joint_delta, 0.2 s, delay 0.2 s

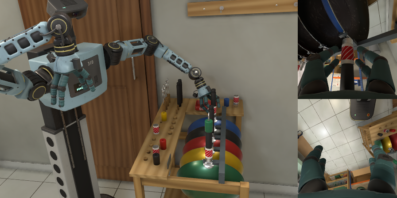R joints 154 59 -118 107 127 -109 -44, 370 -270 494, 0 0 -100, 0 100 0, 112, tips 19 -66 131, 19 66 131, -19 66 131, -19 -66 131. L joints 64 88 -100 75 -43 28 32, 467 575 91, 57 -14 -81, 23 97 0, 42, tips 19 30 131, 19 -29 131, -19 -29 131, -19 29 131. Torso joints 733. Base. Camera 1104 -832 847, -56 72 -40, 81 58 -8

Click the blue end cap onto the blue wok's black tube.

R500501500500500500500500t500500500i500500500m500500500r500500500 L557538573553270639709501t500500500i500498500m500500500r500500500
